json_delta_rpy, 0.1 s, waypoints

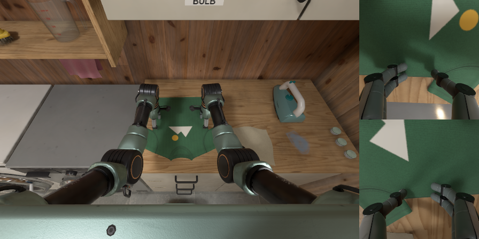R 572 -132 904, 0 -1 -100, 100 0 0, 47, tips 0 -33 146, 12 32 146, -12 32 147. L 569 125 905, 0 0 -100, -100 0 0, 47, tips 0 33 145, 12 -32 146, -12 -32 147. Base. Head 0 57. Camera 125 0 1619, 54 0 -84, 0 -100 0

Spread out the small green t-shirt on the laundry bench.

{"right": {"position": {"x": 0.3, "y": 0.0, "z": -2.2}, "rotation": {"roll": 0.5, "pitch": -0.1, "yaw": 0.0}, "thumb": {"thumb_x": 0.0, "thumb_y": -0.2, "thumb_z": 0.0}, "index": {"index_x": 0.0, "index_y": 0.3, "index_z": 0.0}, "middle": {"middle_x": 0.0, "middle_y": 0.3, "middle_z": 0.0}}, "left": {"position": {"x": 0.3, "y": -0.1, "z": -3.2}, "rotation": {"roll": -0.3, "pitch": -0.1, "yaw": 0.0}, "thumb": {"thumb_x": 0.0, "thumb_y": 0.2, "thumb_z": 0.0}, "index": {"index_x": 0.0, "index_y": -0.3, "index_z": 0.0}, "middle": {"middle_x": 0.0, "middle_y": -0.3, "middle_z": 0.0}}, "base": {"forward": -0.3, "left": 0.0, "turn_left": 0.0}, "head": {"pan": 0.0, "tilt": -0.2}}
